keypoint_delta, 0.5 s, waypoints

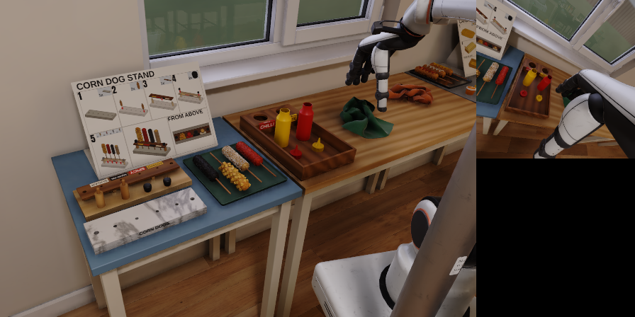R 359 422 956, 0 100 0, -23 0 97, 136, tips 21 -15 175, 30 148 177, 6 149 178, -18 150 173, -40 147 146. Base. Camera 749, 2 56 83, 100 -4 0

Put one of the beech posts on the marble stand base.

R502501501 B500528500
